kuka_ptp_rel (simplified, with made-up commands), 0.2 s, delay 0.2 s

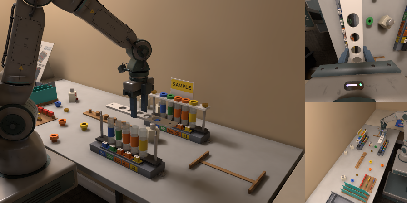R joints 38 9 10 120 -2 52 -116, 402 -196 192, 0 -1 -100, 100 -3 0, 43. Torso joints 541. Base. Camera -361 -819 582, 76 56 -33, 60 -80 2

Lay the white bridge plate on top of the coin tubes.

PTP_REL {A1 -0.30, A2 -0.24, A3 0.20, A4 1.30, A5 -0.04, A6 -1.14, A7 0.56}
GRIP(34.0)
